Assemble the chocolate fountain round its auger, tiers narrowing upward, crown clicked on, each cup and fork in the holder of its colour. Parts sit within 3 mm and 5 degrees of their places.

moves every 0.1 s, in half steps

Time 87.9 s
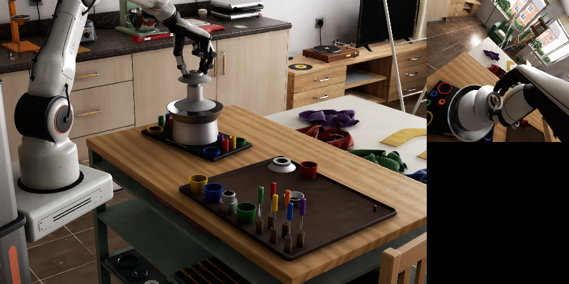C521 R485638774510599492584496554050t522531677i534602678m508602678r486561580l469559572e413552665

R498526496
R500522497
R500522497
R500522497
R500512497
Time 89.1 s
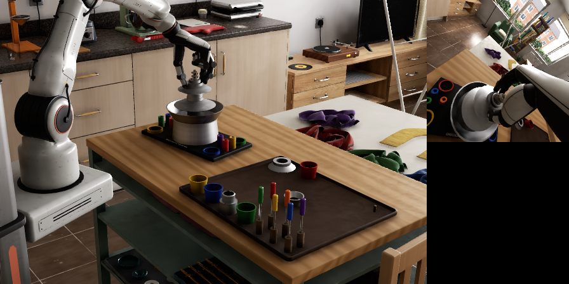C521 R485645774510599492584496554054t522529677i533604678m509604678r486561580l469559572e414553666

R500492497t500498500i500503500m500503500
R501470496t500495500i500504500m500504500r500497504l501497503
R501446490r500496505l500498504
R506434464r500497509l501497508
R513442435501498501500t500499500m500501500r500499506
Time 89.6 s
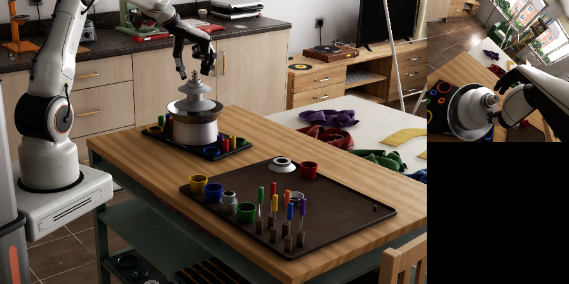C521 R485638773510599492584496554063t522524677i533608678m509609678r486558584l469557576e412550662

R518468412l501500505
R520494401501498501500r500500503l500500502
R520514395500498503500r500500503l500500503
R520522398500498503500r500500503
R519528402501498501500r500500503
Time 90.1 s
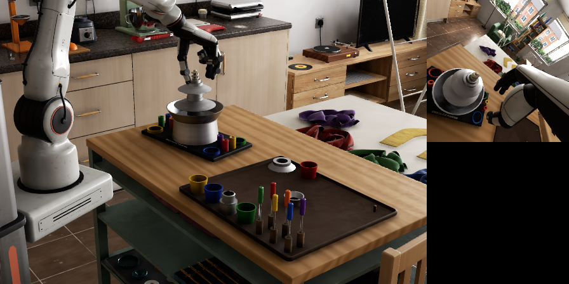C521 R491635745509599494582496556064t521524677i533609678m509609678r486557592l469556583e408541643

R518532401l501500501
R518532401500500503500
R519532399500498503500
R519532399501498501500
R519532402501498501500
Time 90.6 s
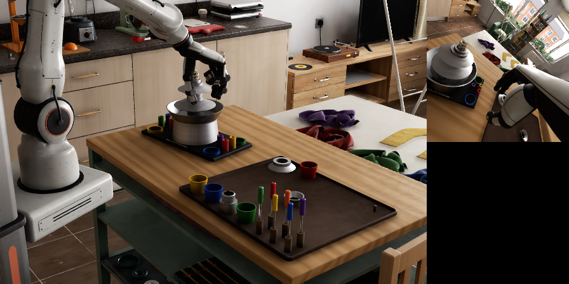C521 R496644719508600497581496558064t521524677i533609678m509609678r486557594l470556584e402538629

R519532402500498503500
R518532403500498503500
R516530408
R518530412501500501500
R517526416
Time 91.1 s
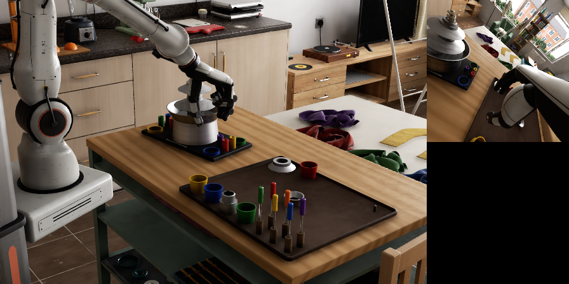C521 R501653693506600499581496559064t521524677i533609678m509609678r486557594l470556584e398537623

R517526422499498501500
R515526423499498501500
R517528422500498503500
R515528420501498501500
R517528416500498500500
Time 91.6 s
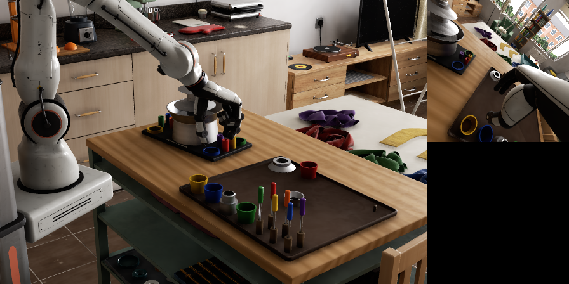C521 R505659674504600500580497560064t521524677i533609678m509609678r486557594l470556584e399537622

R515532409499498501500
R518534403500498503500
R519534405501498501500
R519538405500498500500
R519542405
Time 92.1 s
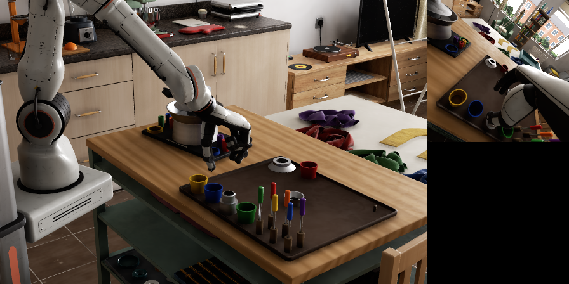C521 R510669647503600502579496562064t521524677i533609678m509609678r486557594l470556584e408538620

R514542425499498501500
R509542453
R504532479
R500514494
hold
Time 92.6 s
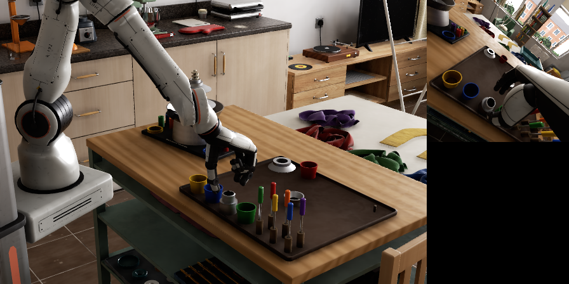C521 R512678635502600502578497562064t521524677i533609678m509609678r486557594l470556584e418540617

hold
hold
hold
hold
R497500503
hold
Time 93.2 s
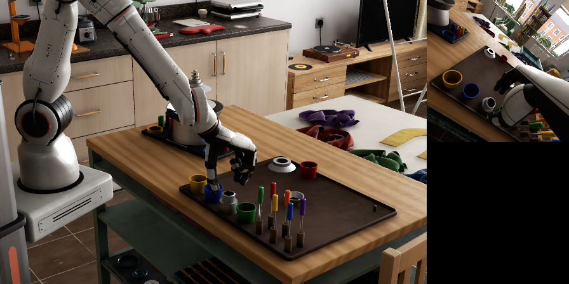C521 R512678635502600502578497562064t521524677i533609678m509609678r486557594l470556584e417540617

hold
hold
R499510499t500505500i500495500m500495500
R499524499
R499534499t500505500m500495500
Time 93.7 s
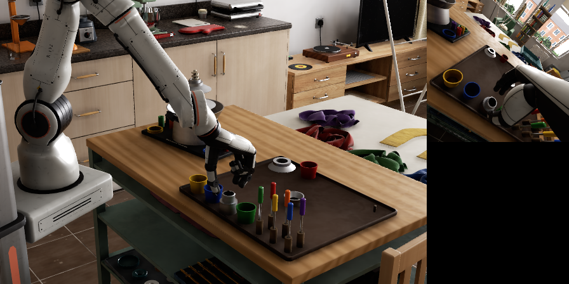C521 R512681635502600502578497562057t522527677i533605678m509605678r486557594l470556584e419541617

R500536500t500504500i500496500m500496500
R500530500t500501500i500499500m500499500
R499518501t500507499i500497500m500497500r500500498l500500498
R497508500t500501500i501500500m500499500r499500500l500499500
Rt500507499i500497500m500496499r500500499l500500499
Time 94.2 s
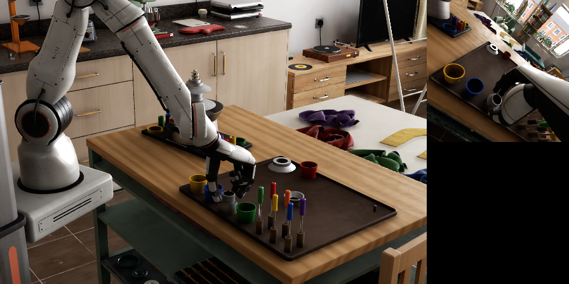C521 R512688635502600502578497562047t522533676i534601678m509601678r486557593l470556583e425543616

Rt500499500i500499500m500500501r500500501l500500501
Ri499500500m500501500r500500501
Rt500500501i500498500m500499500
Rt500507500i500492500m500492500
R500496500t500511500i500489500m500488500
Rt500502500i500499500m500499500
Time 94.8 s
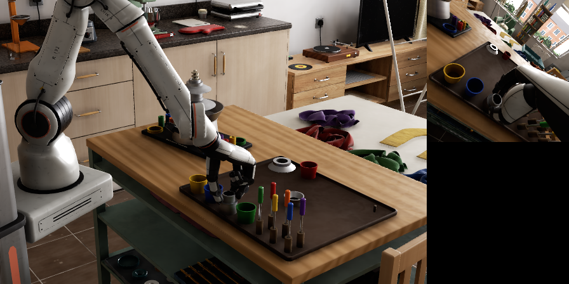C521 R512688635502600502578497562033t522539676i533594678m509594678r486557594l469556584e425543616

Rt500509498i500497499m500497498r500501498l501500498
Rt501516496i499494498m500495497r500500496l501501496
Rt502523494i499489498m499489497r500500496
Rt502519494i499489497r500500496l501501496
Rt502519494r500500496l501501497
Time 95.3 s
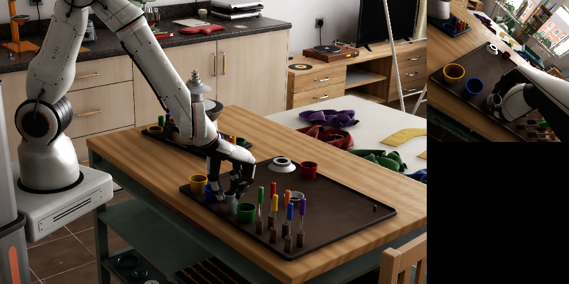C521 R512688635502600502578497562027t522544676i534592678m508592677r486557589l470557580e425543616

Ri498489497r500501496l501501497
R497496500r500501496l500501497
R499478501r500501496l500500497
R499454504r500501496l500501497
R496426516
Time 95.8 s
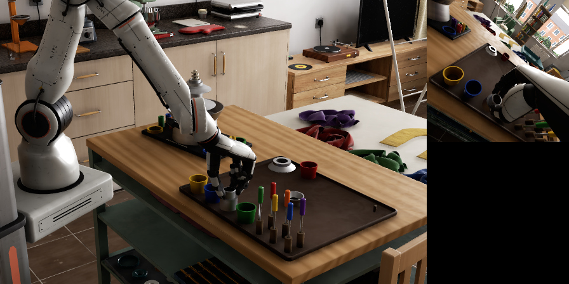C521 R512683635502600502578497562027t522544676i533592678m508592677r486558583l470558575e421541617

R492406528r499501497l500501497
R488404547
R486414564r499502498
R485426580
R482434588
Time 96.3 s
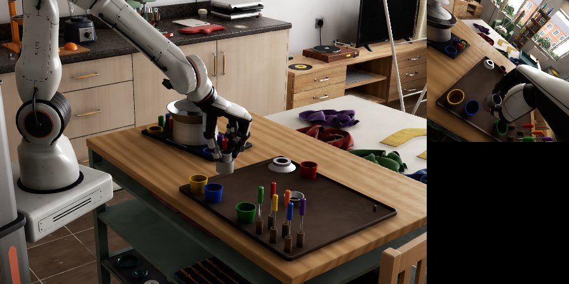C521 R509660649503600501578497562027t522544676i533592678m508592677r486560580l469559572e400537620

R481442595
R481450598
R480456599
R478460601
R480462602
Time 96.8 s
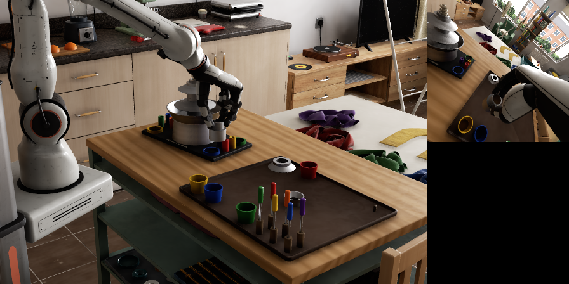C521 R504647676502600501578498562027t522544676i533592678m508592677r485560580l469559572e393537620

R480466602
R478464604t501519495m500491496r500501499
R477464605
R480464602
R480464602
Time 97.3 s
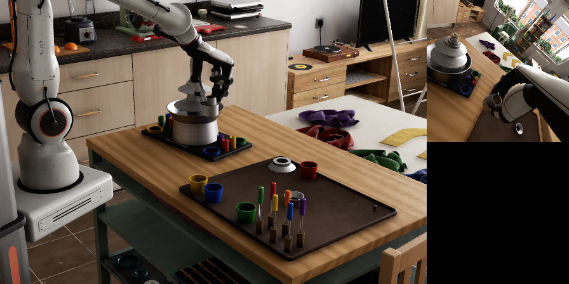C521 R498637705502600501578498562027t521543676i533592678m508592677r486561579l469559572e397537622

R478466601
R477466602
R477464602
R478464601
R481464601
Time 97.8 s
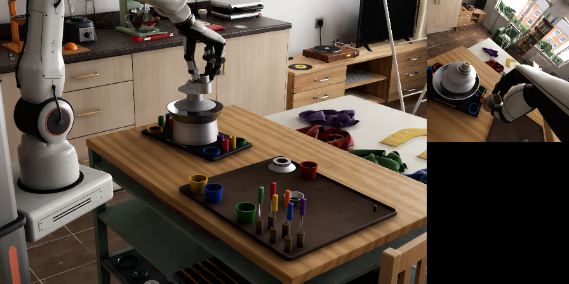C521 R493629730502600501578498562027t521543676i533592678m508592677r486561579l469559572e404538632

R480464602
R480466599501498499500
R480464599
R478466601
R478470598
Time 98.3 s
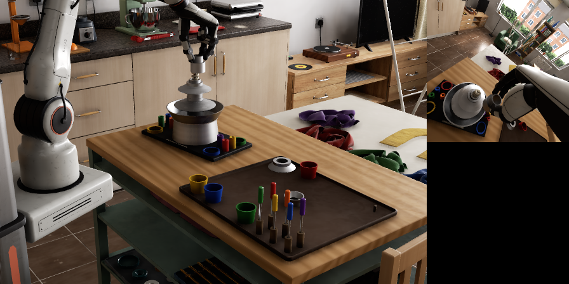C521 R488619762502600501578498563027t521543676i533592678m508592677r486561579l469559572e410543648

R483492575
R490512548
R495514520
R500502503
R501496496
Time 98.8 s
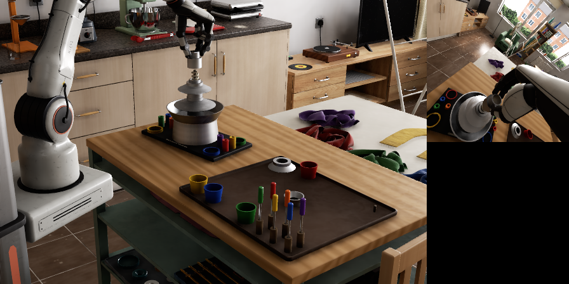C521 R485620774502600501578497563027t521543676i533592678m508592677r486561579l469559572e413547657

hold
R500498497
hold
R500496494
R501496493
hold
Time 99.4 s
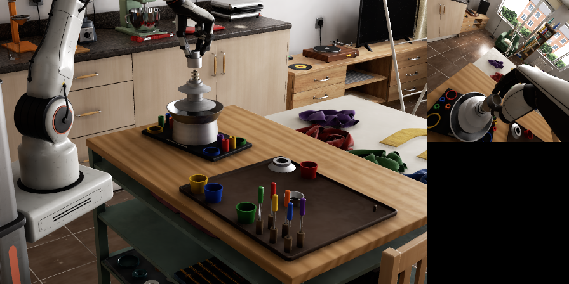C521 R485619774503600502578497563027t521543676i533592678m508592677r486561579l469559572e413547656

hold
hold
R498510496501500501500
R498522496502500504500
R498538496502500504500
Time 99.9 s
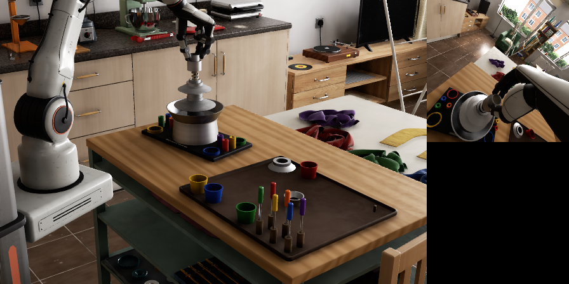C521 R485623774501600502578498563027t521543676i533592678m508592677r486561579l469559572e413547656

R499544499
R499540499
R500528497
R498522496
R500516497
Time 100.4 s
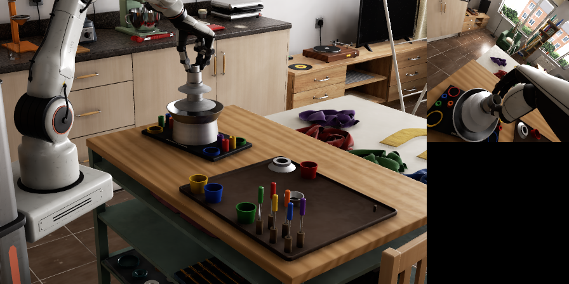C521 R485632774500600503578498563027t521543676i533592678m508592677r486561579l469559572e414548658

R500510497
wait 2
Rt500510498i499495499m500496499
R499498499t500499500i500499500m500499500
Ri500501500m500501500
Rt500499500i500502500m500502500
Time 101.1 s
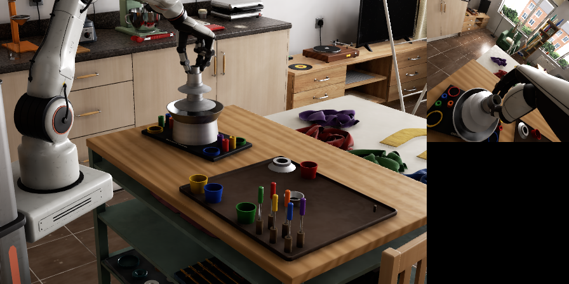C521 R485633774500600503578498563030t521541676i533592678m508592677r486561579l469559572e414548658

Rt500499500i500503500m500502500
R500494497t500498500i500503500m500503500
R500470497t501490500i500508500m500509500r500500504l501498505
R504448493t501485500i500513500m500514500r500498505l500498505
R526452475500496500500t500485500i500513500m500513501r500497510l501498508
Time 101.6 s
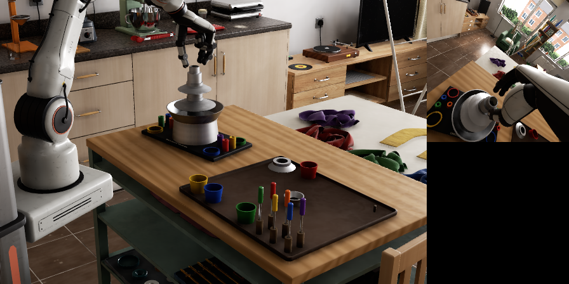C521 R486626773501600503577498563054t522529677i533605678m508605677r486559584l469557576e413547657

R551474455499494499500l501499506
R568508440499492499500t500496500r500500505l500500504
R568538438499490499500r500500503l500500502
R567556439499490499500r500500503l500500502
R567558439500490497500l501500502
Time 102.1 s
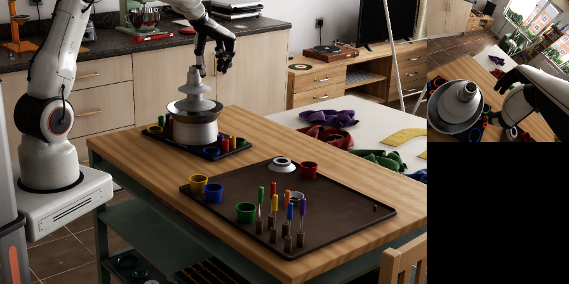C521 R503634758502600501571498570066t521523676i533610678m508610678r486558592l469556583e418547652

R567558439498490496500r500499502l501500502
R564556442497490497500l501499501
R564556442497490497500
R564556442498490496500l500499501
R564556442498490496500
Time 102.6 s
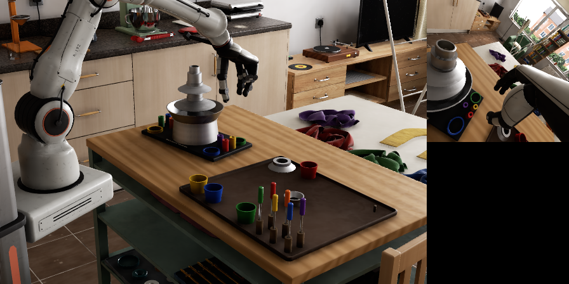C521 R520648744504600499565498576066t521523676i533610678m508610678r486557594l470555584e427549650

R564556442500488497500
R564556442500488497500
R565556441498490496500
R564556442498490496500
R562556443498490496500
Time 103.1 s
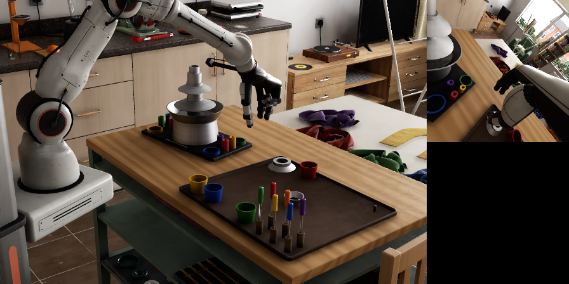C521 R539666726507600498555498583066t521523676i533610678m508610678r486557594l469555585e440556649

R564556442498490496500
R562556443498490496500
R560560444498490496500
R554560449500492497500
R539554462500494497500
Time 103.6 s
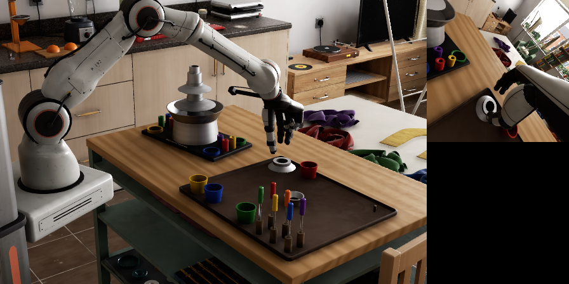C521 R556682712509600498548498588066t521523676i533610678m508610678r486557594l469555585e454567647

R522546480500496497500
R508526491
hold
hold
hold
